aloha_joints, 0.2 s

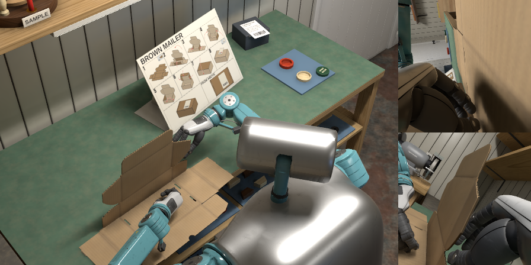R joints 56 18 -16 62 97 -83 -63, 590 -113 889, -4 62 -78, 24 77 60, 10, tips 16 33 125, 21 59 126, 4 59 126. L joints 59 35 -79 106 10 -27 -11, 544 9 798, 79 -13 -60, 6 99 -13, 7, tips 15 -35 124, 21 -56 125, 4 -58 125. Torso joints 227. Base. Camera -405 668 2197, 55 -47 -69, -66 -75 -1
[1.028, 0.605, -1.382, 1.851, 0.169, -0.469, -0.198, 0.07, 0.015, -0.035, 0.124, 0.021, -0.056, 0.125, 0.004, -0.058, 0.125, 0.977, 0.323, -0.279, 1.088, 1.695, -1.447, -1.105, 0.11, 0.016, 0.033, 0.125, 0.021, 0.059, 0.126, 0.004, 0.059, 0.126, 0.227, 0.000, 0.000, 0.000]

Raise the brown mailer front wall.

[1.028, 0.591, -1.396, 1.819, 0.177, -0.465, -0.201, 0.17, 0.015, -0.035, 0.124, 0.025, -0.075, 0.128, 0.004, -0.058, 0.126, 0.928, 0.402, -0.236, 1.201, 1.642, -1.366, -1.139, 0.10, 0.015, 0.034, 0.125, 0.021, 0.059, 0.126, 0.004, 0.059, 0.126, 0.226, 0.000, 0.000, 0.000]
